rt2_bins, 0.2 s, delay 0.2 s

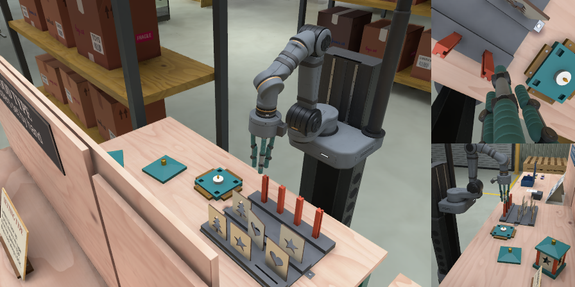R 445 44 171, 4 -2 -100, 97 -26 5, 32. Base. Camera 1196 726 914, -53 -65 -54, -76 64 -3

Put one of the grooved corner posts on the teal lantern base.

0 128 129 127 128 128 128 192 128 128 128
